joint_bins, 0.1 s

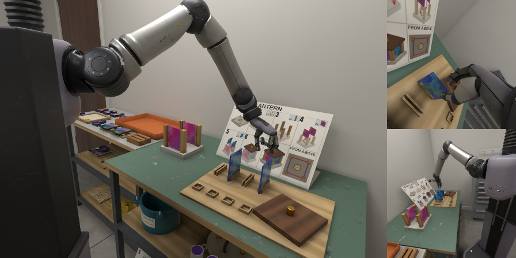R joints 154 45 -58 95 114 32 -65, 178 -640 155, -1 1 -100, -59 -81 0, 23, tips 12 22 104, 20 57 105, 5 57 105, -9 34 56. Torso joints 827. Base. Camera -489 -349 438, 95 -6 -31, -5 -100 4

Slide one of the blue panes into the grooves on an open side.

125 131 129 126 128 127 130 71 128 128 128 128 128 128 128 128 128 128 128 128 128 128 128 128
